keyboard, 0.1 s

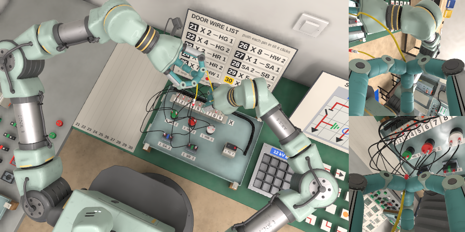R 115 935 310, -40 90 19, 7 23 -97, 0, tips 0 -10 132, 5 3 131, -7 5 132. L 62 675 291, 78 53 -34, 63 -69 35, 0, tips 0 6 134, 6 -4 134, -6 -3 134. Base. Camera 1196, 0 96 27, 100 0 0

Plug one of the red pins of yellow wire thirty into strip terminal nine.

R> d15 f13 w2 k2 l3 z12 L> d3 f20 w5
